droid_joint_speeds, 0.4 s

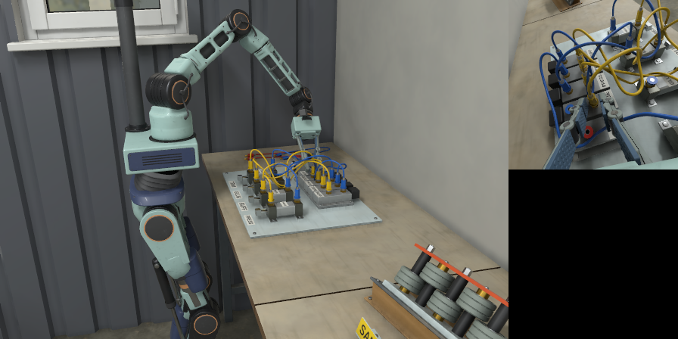R joints -41 56 -28 97 -22 55 131, 491 -22 929, -8 -71 -70, -100 9 2, 24. Torso joints 437. Base. Camera -8 -1468 1454, 19 92 -33, 98 -21 -3

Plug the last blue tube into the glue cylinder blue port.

[-0.07, -0.08, 0.00, -0.04, 0.01, 0.14, -0.02, 0.80, 0.000, 0.000, 0.000, 0.000]
